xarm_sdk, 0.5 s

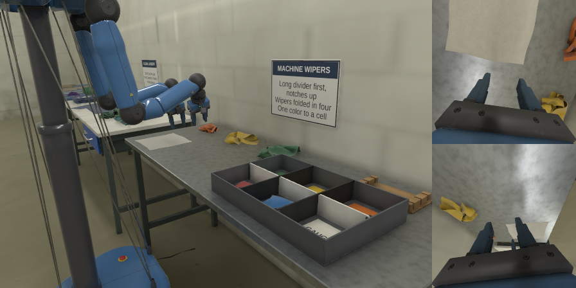R 496 -63 191, 23 45 -87, -97 10 -20, 48. L 487 182 131, 17 20 -96, 98 4 18, 58. Base. Camera -175 -1385 512, 48 83 -29, 86 -51 -5
right.set_servo_cartesian([495.8, -62.8, 190.6, -166.9, 27.4, -89.9])
right.set_gripper_position(432)
left.set_servo_cartesian([487.1, 182.2, 131.0, 169.4, -11.0, 94.3])
left.set_gripper_position(523)
base.move(0.0, 0.0, 0.0)

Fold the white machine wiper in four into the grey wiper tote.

right.set_servo_cartesian([475.9, -82.9, 198.5, -171.4, 43.0, -93.7])
left.set_servo_cartesian([467.4, 205.9, 91.8, 174.3, -27.3, 94.6])
base.move(0.1, 0.2, 0.0)
